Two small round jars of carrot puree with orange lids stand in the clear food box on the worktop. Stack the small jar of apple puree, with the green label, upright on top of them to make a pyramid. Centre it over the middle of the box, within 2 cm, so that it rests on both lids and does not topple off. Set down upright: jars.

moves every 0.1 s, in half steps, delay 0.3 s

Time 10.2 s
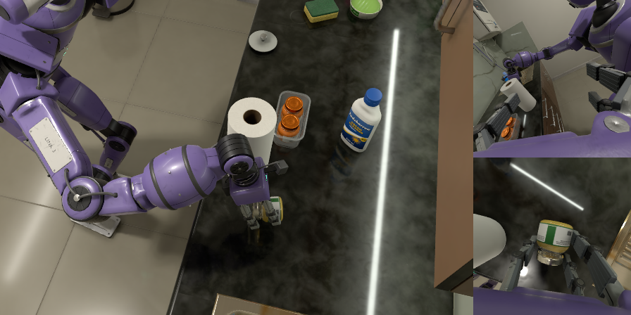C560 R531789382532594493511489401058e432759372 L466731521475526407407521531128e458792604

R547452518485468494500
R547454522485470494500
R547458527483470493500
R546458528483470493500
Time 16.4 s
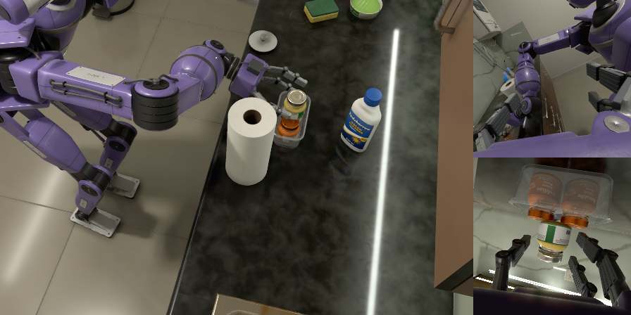C560 R547782460589527464538500593091e466727412 L466731521475526407407521531128e458792604

R440460525e492426532
R450468519e491440529
R466478514e492454523
R480488508e494466520
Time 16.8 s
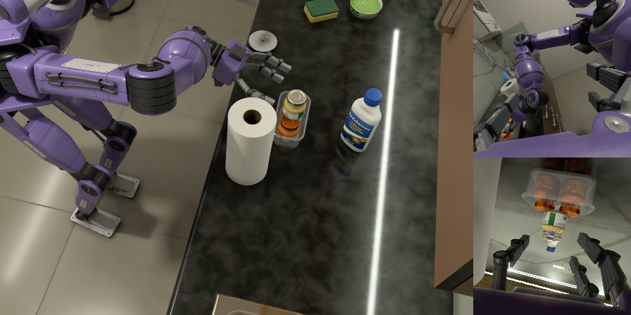C560 R534774466589527464538499593091e464714417 L466731521474526407407521531128e458792603

R492494503e497484510
hold
R500500500
hold
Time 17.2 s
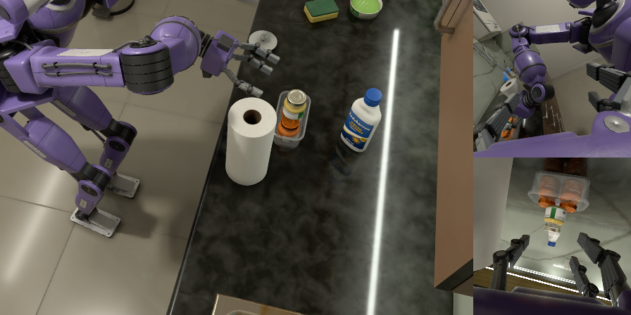C560 R529771468589527464538500593091e463707421 L466731521474526407407521531128e458792604

hold
hold
hold
hold
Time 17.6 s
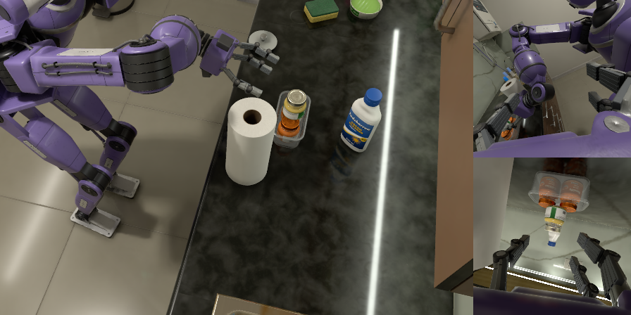C560 R529771468589527463538500592091e463707421 L466731521475526407407521531128e458792604

hold
hold
hold
hold
